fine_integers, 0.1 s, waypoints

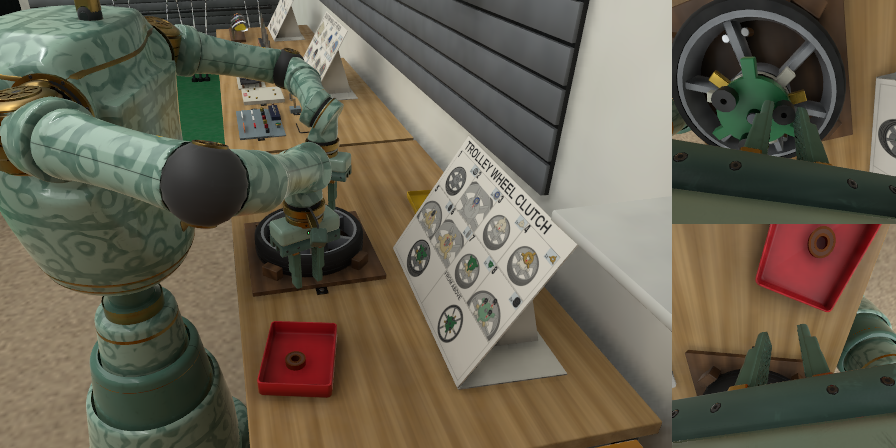R 400 -127 102, 0 0 -100, -82 -57 0, 30. L 410 132 104, 0 0 -100, 97 -25 0, 24. Base. Camera 504 -908 679, -6 86 -51, 100 6 -1
39997,-12725,10158,-27789,14645,46,3015,41034,13189,10436,24805,19216,16,2373,0,0,0

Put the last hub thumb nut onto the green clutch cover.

40022,-12704,10137,-27757,14656,78,3015,41018,13057,10239,27221,15546,102,28,-5,-3,3
